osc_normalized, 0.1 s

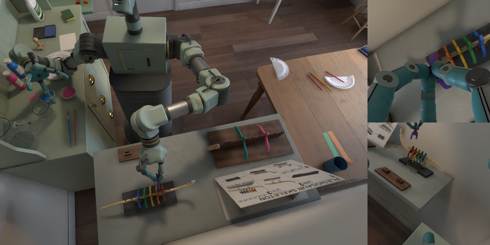R 266 -362 260, 74 67 -7, 65 -74 -18, 142, tips 0 -82 147, 71 41 147, -71 41 147. L 650 106 248, 61 12 -78, 20 -98 0, 1, tips 0 12 146, 6 -4 146, -5 -4 146. Base. Camera 796 158 1017, -43 6 -90, 3 100 5

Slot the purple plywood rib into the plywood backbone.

[0.000, 0.000, 0.000, 0.000, 0.000, 0.000, -1.00, 0.000, 0.000, 0.000, 0.000, 0.000, 0.000, 0.000, 0.000, 0.000, 0.059, -0.132, -0.001, 0.000, 0.000, 0.000, 0.95, 0.000, 0.000, 0.000, 0.000, 0.000, 0.000, 0.000, 0.000, 0.000, 0.000, 0.000, 0.000]
